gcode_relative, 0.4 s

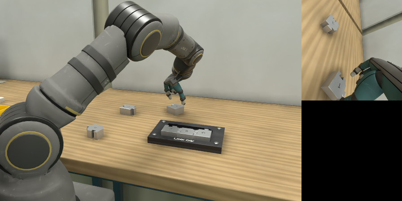R 612 -133 51, 27 -19 -94, 59 81 1, 38, tips 13 5 105, 13 74 105, 5 37 62. Base. Camera -273 -325 341, 90 29 -31, 31 -95 0

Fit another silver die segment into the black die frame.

G91 G1 X0.5 Y0.0 Z-2.6 A0.0 B0.0 C0.0 S36.9
M100 (thumb) 0.0 1.4 0.0
M100 (index) 0.0 -2.0 0.0
